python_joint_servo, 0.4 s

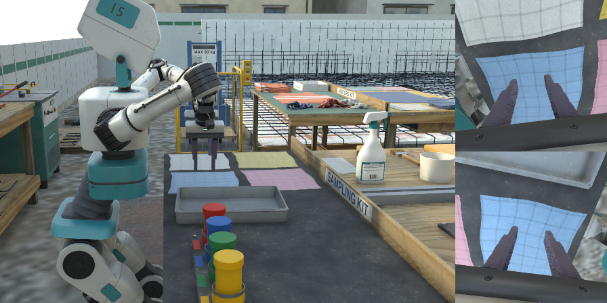R joints 123 23 -108 119 -64 61 -1, 333 -4 90, 0 21 -98, -100 4 1, 50. L joints 134 58 -125 128 -64 70 -33, 342 191 89, -1 -20 -98, 100 -4 0, 50. Torso joints 266. Base. Camera 180 -1650 558, 14 96 -24, 99 -14 0
right.servo_j([2.143, 0.402, -1.893, 2.074, -1.122, 1.062, -0.012])
right.gripper.move(0.050)
left.servo_j([2.338, 1.011, -2.177, 2.233, -1.109, 1.229, -0.572])
left.gripper.move(0.050)
torso.move(0.266)
base.move(0.000, 0.000, 0.000)

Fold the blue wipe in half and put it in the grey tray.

right.servo_j([2.085, 0.372, -1.987, 2.113, -1.258, 0.958, 0.066])
left.servo_j([2.187, 1.013, -2.180, 2.255, -1.261, 1.144, -0.548])
torso.move(0.265)
